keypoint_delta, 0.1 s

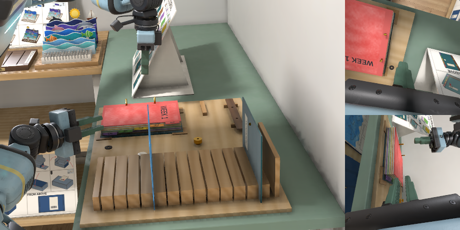R -222 570 1343, 73 7 68, -5 -99 16, 14. L -107 510 1574, -9 100 -1, -6 0 100, 0. Base. Camera 628, -2 38 92, 100 5 0

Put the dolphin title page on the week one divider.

R500490456489496511483497514 L500500500500500504501500495 B500500500
